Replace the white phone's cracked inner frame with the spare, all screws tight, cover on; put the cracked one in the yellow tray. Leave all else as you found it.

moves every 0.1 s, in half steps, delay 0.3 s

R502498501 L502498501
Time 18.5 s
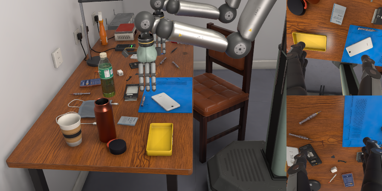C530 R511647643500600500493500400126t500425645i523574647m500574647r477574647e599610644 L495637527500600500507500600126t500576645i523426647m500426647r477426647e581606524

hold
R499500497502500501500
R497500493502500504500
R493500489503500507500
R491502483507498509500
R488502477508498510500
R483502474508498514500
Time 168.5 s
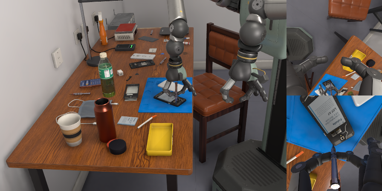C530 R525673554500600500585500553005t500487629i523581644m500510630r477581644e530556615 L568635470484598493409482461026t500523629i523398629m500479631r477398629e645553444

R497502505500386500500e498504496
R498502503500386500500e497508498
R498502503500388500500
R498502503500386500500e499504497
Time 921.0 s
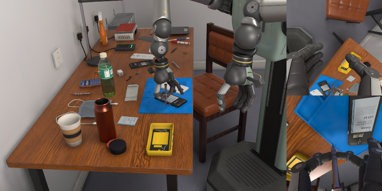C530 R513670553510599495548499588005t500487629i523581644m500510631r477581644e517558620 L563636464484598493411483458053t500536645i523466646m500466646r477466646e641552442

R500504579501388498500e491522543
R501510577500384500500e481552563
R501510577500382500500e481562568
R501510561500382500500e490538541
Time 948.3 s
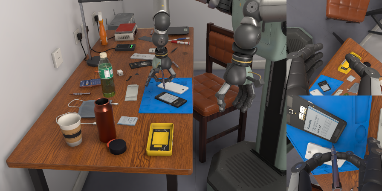C530 R511672586501600509401500514005t500487629i523581644m500510631r477581644e517562644 L563636465484598493411483459053t500536645i523466646m500466646r477466646e641552442

hold
R502500501
R502506501
R502514501
hold
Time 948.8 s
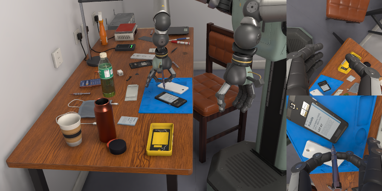C530 R511672587501600509401500514005t500487629i523581644m500510631r477581644e517563643 L563636465484598493411483459053t500536645i523466646m500466646r477466646e641552442

R501502503500508500500
R502502504500548500500e498506503
R501502505500594500500
R501502505500614500500
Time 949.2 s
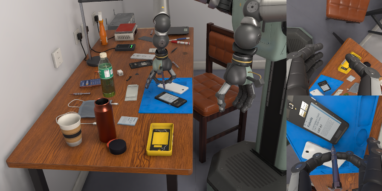C530 R511674587501600509401500516005t500487629i523581644m500510631r477581644e517564643 L563635465484598493411483459053t500536645i523466646m500466646r477466646e641552442

R503502507500620500500e500524528
R506502506500620500500
R507502504500620500500
R505502503500620500500e505520531
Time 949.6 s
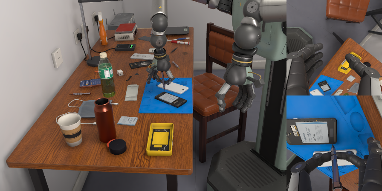C530 R512674587507600505441500580005t500487629i523581644m500510631r477581644e517567648 L563636465484598493411483459053t500536645i523466646m500466646r477466646e641552442

R505502503500618500500
R506502501501618498500
R507502500501622498500
R507502500500622500500e506520522
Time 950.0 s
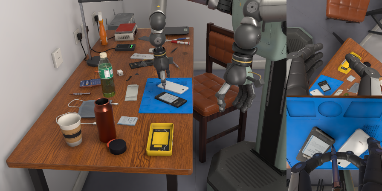C530 R512674588508600497525501597005t500487629i523581644m500510631r477581644e518572656 L563636465484598493411483459053t500536645i523466646m500466646r477466646e641552442

R505502499502620501500
R505502499500620500500e502512508
R504502498500620500500
R502502497501620498500
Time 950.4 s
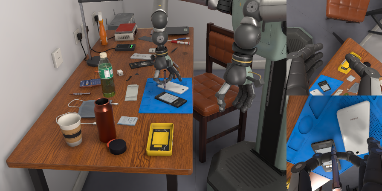C530 R513674587503600491591501542005t500487629i523581644m500510631r477581644e519576661 L563635465484598493411483459053t500536645i523466646m500466646r477466646e641552442

R502502497501622498500e492506482
R502502497500620500500
R501502498500620500500
R499502497500620500500e489500472
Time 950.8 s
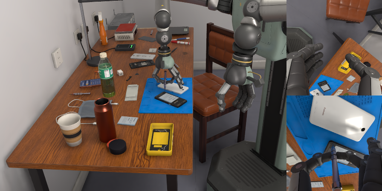C530 R513674586495600492584500445005t500487629i523581644m500510631r477581644e519578661 L563635465484598493411483459053t500536645i523466646m500466646r477466646e641552442

R498502499500620500500e490486459
R498502499501620498500e490480462
R497502501501620498500e492482463
R498502503500620500500e494480466
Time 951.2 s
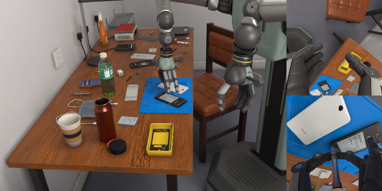C530 R512674585491600499510500401005t500487629i523581644m500510631r477581644e517577655 L563636465484598493411483459053t500536645i523466646m500466646r477466646e641552442

R498502503502620501500
R498502503500620500500e494502478
R498502503500614500500e498488480
R500502504500572500500
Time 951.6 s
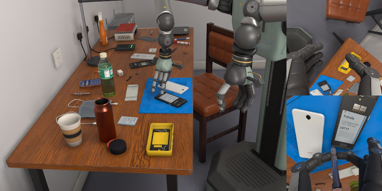C530 R512674586493600505438500422005t500487629i523581644m500510631r477581644e515573648 L563635465484598493411483459053t500536645i523466646m500466646r477466646e641552442

R501502503500526500500
hold
hold
R502494501
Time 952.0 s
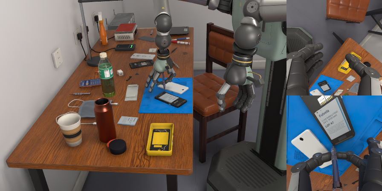C530 R511674586497600508406500465005t500487629i523581644m500510631r477581644e515572646 L563636465484598493411483459053t500536645i523466646m500466646r477466646e641552442

R502486501500492500500
R503488499500452500500e503486499
R503494499500406500500e504482500
R504498498500386500500
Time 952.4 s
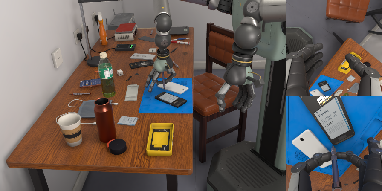C530 R511673586497600508407500463005t500487629i523581644m500510631r477581644e515571647 L563636465484598493411483459053t500536645i523466646m500466646r477466646e641552442

R505498499498382499500
R504498500498382499500e507494523
R504498500499382502500
R506498501499382502500e508496526
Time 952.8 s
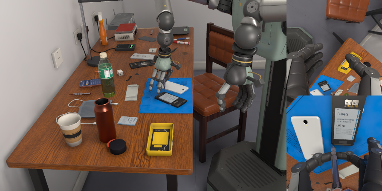C530 R512672585492600502471500404005t500487629i523581644m500510631r477581644e516569649 L563636465484598493411483459053t500536645i523466646m500466646r477466646e641552442

R507500504500382500500
R503498502500382500500e508494521
R503498502500382500500
R504498505500380500500e507494516
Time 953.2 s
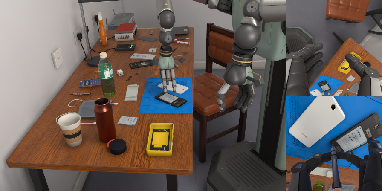C530 R513672585492600496546500411005t500487629i523581644m500510631r477581644e518568654 L563635465484598493411483459053t500536645i523466646m500466646r477466646e641552442

R503500507498382499500
R501500505498382499500e502508513
R501498505500380500500e496522507
R500498504499380502500
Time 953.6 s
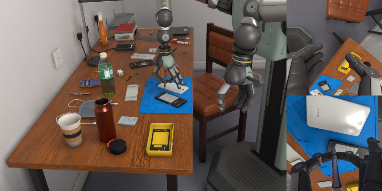C530 R513672586498600491598500480005t500487629i523581644m500510631r477581644e520566658 L563635465484598493411483459053t500536645i523466646m500466646r477466646e641552442

R500498504499380502500
R500498504500380500500e491508483
R499498502500382500500
R499500502500382500500
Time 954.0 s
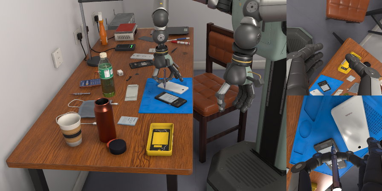C530 R513672587506600493569500572005t500487629i523581644m500510631r477581644e520569658 L563635465484598493411483459053t500536645i523466646m500466646r477466646e641552442

R496498502499382502500
R497498501499382502500
R497498501500382500500
R498498499500380500500e493494468
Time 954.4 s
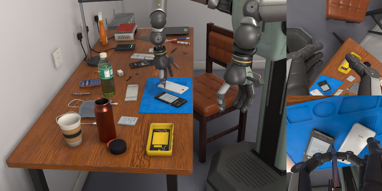C530 R512672587509600501488500599005t500487629i523581644m500510631r477581644e518568653 L563636465484598493411483459053t500536645i523466646m500466646r477466646e641552442

R499498497500382500500
R499500497500382500500
R498498499500390500500
R500498500500432500500
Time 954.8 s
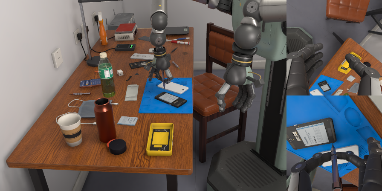C530 R512672587505600507421500562005t500487629i523581644m500510631r477581644e517566646 L563636465484598493411483459053t500536645i523466646m500466646r477466646e641552442

R502498501500474500500
hold
hold
R502508501
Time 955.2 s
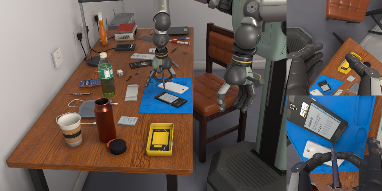C530 R511672587501600509401500513005t500487629i523581644m500510631r477581644e517564644 L563636465484598493411483459053t500536645i523466646m500466646r477466646e641552442

R502516501
R502512501
R502502501498508499500
R502502504498550499500e499508506
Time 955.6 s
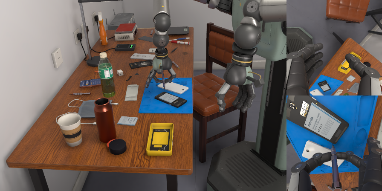C530 R511674587501600509401500513005t500487629i523581644m500510631r477581644e516565643 L563635465484598493411483459053t500536645i523466646m500466646r477466646e641552442

R503502507500594500500
R503502507500614500500
R504502505500618500500
R506502506500620500500e503522530
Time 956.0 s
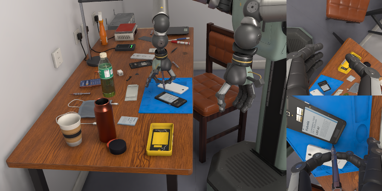C530 R511674587504600508412500547005t500487629i523581644m500510631r477581644e516566645 L563635465484598493411483459053t500536645i523466646m500466646r477466646e641552442

R507502504500622500500e505520531
R507502504500620500500e506522534
R506502501500618500500e505524531
R506502501500620500500
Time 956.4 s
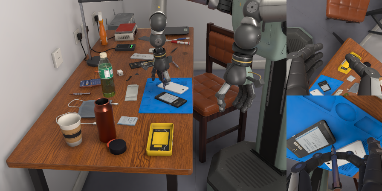C530 R512674587508600501481500598005t500487629i523581644m500510631r477581644e517571652 L563636465484598493411483458053t500536645i523466646m500466646r477466646e641552442

R506502501501620498500
R507502500501620498500e505516519
R505502499500622500500
R504502498500620500500
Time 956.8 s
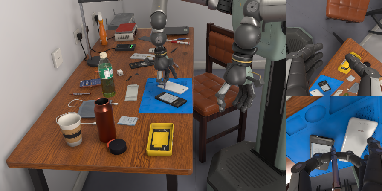C530 R513674587506600493572500569005t500487629i523581644m500510631r477581644e518576659 L563635465484598493411483459053t500536645i523466646m500466646r477466646e641552442

R504502498500620500500e499510502
R504502498500620500500
R502502497500620500500
R502502497501620498500e491502480
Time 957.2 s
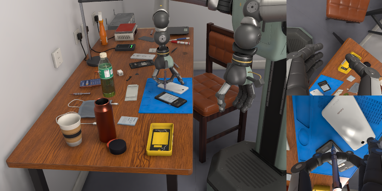C530 R513674586499600490600500498005t500487629i523581644m500510631r477581644e519578662 L563635465484598493411483459053t500536645i523466646m500466646r477466646e641552442

R501502498501618498500
R498502499500620500500
R498502499500622500500e489486463
R498502499500622500500e491472457
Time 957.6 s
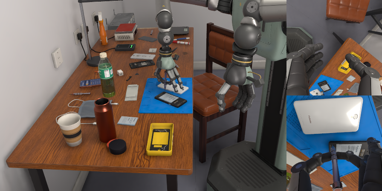C530 R513674586492600495553500415005t500487629i523581644m500510631r477581644e518579659 L563636465484598493411483459053t500536645i523466646m500466646r477466646e641552442

R497502501500620500500e493468456
R498502503501620498500
R498502503501620498500e494488471
R498502503500620500500e496484475
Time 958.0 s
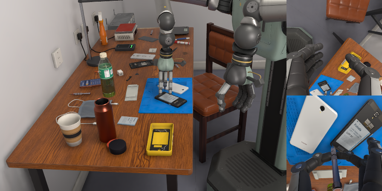C530 R512674585491600502478499403005t500487629i523581644m500510631r477581644e516574651 L563636465484598493411483459053t500536645i523466646m500466646r477466646e641552442

R498502503500612500500
R500502504500570500500
R501502503500526500500
hold
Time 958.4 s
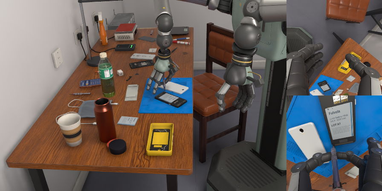C530 R511674586496600508411500455005t500487629i523581644m500510631r477581644e515572647 L563636465484598493411483459053t500536645i523466646m500466646r477466646e641552442

hold
R501494503
R501486503500490500500
R502488501500450500500e503482502
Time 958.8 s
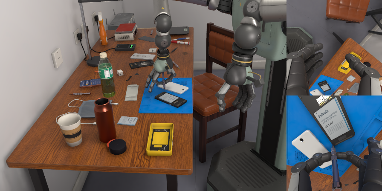C530 R511674586497600508406500465005t500487629i523581644m500510631r477581644e515573647 L563636465484598493411483459053t500536645i523466646m500466646r477466646e641552442

R505494499500406500500e503484502
R505498499500384500500
R505498499498382499500e506494517
R504498500498382499500
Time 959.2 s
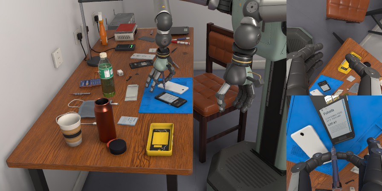C530 R511672586494600507425500434005t500487629i523581644m500510631r477581644e516570647 L563635465484598493411483459053t500536645i523466646m500466646r477466646e641552442

R504498500499380502500e508492521
R504500500499380502500
R506498501500382500500
R505498503500384500500e508496521
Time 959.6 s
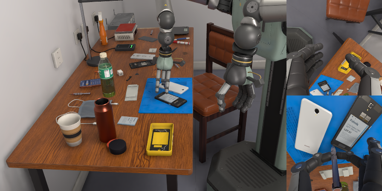C530 R512672585491600499504500400005t500487629i523581644m500510631r477581644e517569652 L563636465484598493411483459053t500536645i523466646m500466646r477466646e641552442

R504498505498382499500
R504498505498382499500e508498518
R503500507500380500500
R501500505499382502500
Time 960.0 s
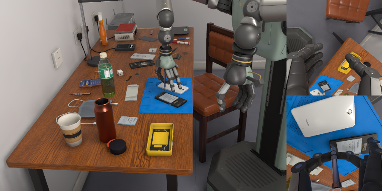C530 R513672586496600492586500449005t500487629i523581644m500510631r477581644e519568657 L563635465484598493411483459053t500536645i523466646m500466646r477466646e641552442

R501498503499382502500
R501498503500380500500e494516499
R500498504500382500500
R499500506500382500500
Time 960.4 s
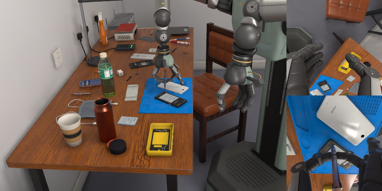C530 R513672586502600491597500525005t500487629i523581644m500510631r477581644e520568659 L563635465484598493411483459053t500536645i523466646m500466646r477466646e641552442

R496498502499380502500
R497498501500380500500e490498471
R499498502500380500500
R499498502500380500500
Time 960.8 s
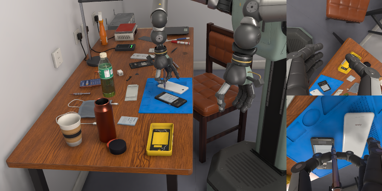C530 R513672587508600496542500591005t500487629i523581644m500510631r477581644e519569656 L563635465484598493411483459053t500536645i523466646m500466646r477466646e641552442

R497498501500382500500
R498498499500382500500
R498498499498382499500
R499498497498382499500e501476470
